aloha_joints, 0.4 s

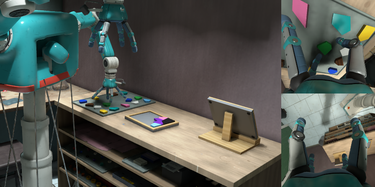R joints 108 59 -81 69 -69 105 125, 522 -295 504, 0 0 -100, 0 100 0, 126, tips 0 -73 123, 72 0 123, 0 72 123, -72 0 123. L joints -42 94 -16 122 -119 40 -19, 129 513 53, -1 -2 -100, 63 -77 1, 55, tips 0 34 123, 94 0 110, 0 -34 123, -96 0 109. Torso joints 579. Base. Camera 984 -1274 676, -33 90 -28, 93 36 5
[-0.741, 1.632, -0.271, 2.125, -2.072, 0.699, -0.331, 0.44, 0.000, 0.034, 0.123, 0.094, 0.000, 0.110, 0.000, -0.034, 0.123, -0.096, 0.000, 0.109, 1.881, 1.026, -1.414, 1.199, -1.207, 1.831, 2.173, 1.00, 0.000, -0.073, 0.123, 0.072, 0.000, 0.123, 0.000, 0.072, 0.123, -0.072, 0.000, 0.123, 0.579, 0.000, 0.000, 0.000]

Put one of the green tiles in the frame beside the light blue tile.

[-0.776, 1.629, -0.285, 2.098, -2.087, 0.653, -0.367, 0.44, 0.000, 0.034, 0.123, 0.097, 0.000, 0.108, 0.000, -0.034, 0.123, -0.096, 0.000, 0.109, 1.881, 1.026, -1.414, 1.199, -1.207, 1.830, 2.173, 1.00, 0.000, -0.073, 0.123, 0.072, 0.000, 0.123, 0.000, 0.072, 0.123, -0.072, 0.000, 0.123, 0.579, 0.000, 0.000, 0.000]
